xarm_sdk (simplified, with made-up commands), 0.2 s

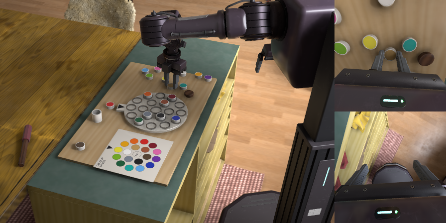R 376 -25 87, 27 1 -96, 1 -100 -1, 110. L 412 382 31, 0 0 -100, -72 -69 0, 30. Base. Camera -1139 719 1100, 78 -16 -61, -19 -98 2
right.set_servo_cartesian([375.8, -24.5, 86.6, -179.4, -15.8, 0.2])
right.set_gripper_position(850)
left.set_servo_cartesian([411.5, 382.5, 30.7, -179.7, 0.0, -46.1])
left.set_gripper_position(232)
base.move(0.0, 0.0, 0.0)

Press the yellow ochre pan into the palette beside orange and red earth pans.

right.set_servo_cartesian([375.7, -24.5, 86.6, -179.4, -15.8, 0.2])
left.set_servo_cartesian([411.5, 382.9, 33.8, -179.8, 0.0, -46.1])
left.set_gripper_position(184)
base.move(-0.1, 0.1, 0.0)
